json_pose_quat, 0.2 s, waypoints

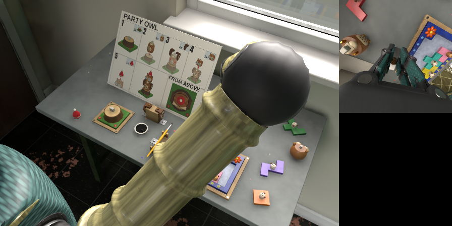R 714 -285 866, 0 -1 -100, -99 -12 0, 16. Base. Camera 33 -471 1709, 56 33 -76, 51 -86 0
{"arm": {"position": [0.714, -0.285, 0.866], "rotation": [0.003, 0.748, -0.663, 0.004], "gripper": 0.016}, "base": [0.000, 0.000, 0.000]}

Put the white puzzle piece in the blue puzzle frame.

{"arm": {"position": [0.683, -0.306, 0.871], "rotation": [0.005, 0.829, -0.560, 0.000], "gripper": 0.000}}
